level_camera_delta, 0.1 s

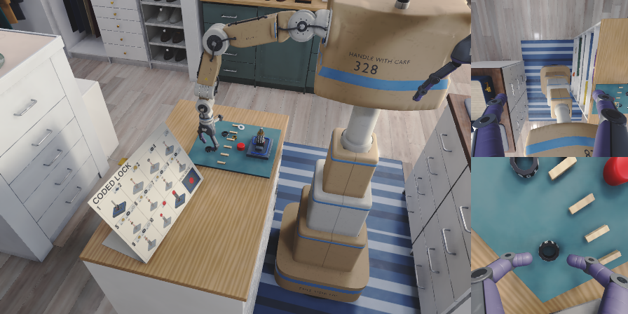R -126 1031 1105, 0 100 0, 64 0 -77, 46, tips 0 -32 130, 0 31 131. L 491 446 630, 0 100 -1, -98 0 22, 126, tips 0 75 146, 0 -74 147. Base. Camera 1062, 0 70 71, 100 1 0

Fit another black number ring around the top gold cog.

R500518500500500500492t500503500i500496500 L500500500 B500500500
